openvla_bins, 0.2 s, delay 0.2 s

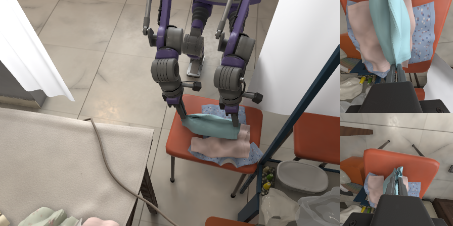R 49 4 1031, 26 56 79, 20 -83 53, 7. L 236 34 1005, 27 57 77, 21 -82 53, 5. Camera 1391, -3 -51 -86

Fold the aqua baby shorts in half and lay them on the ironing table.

112 111 97 111 121 135 18 112 111 97 110 122 140 1
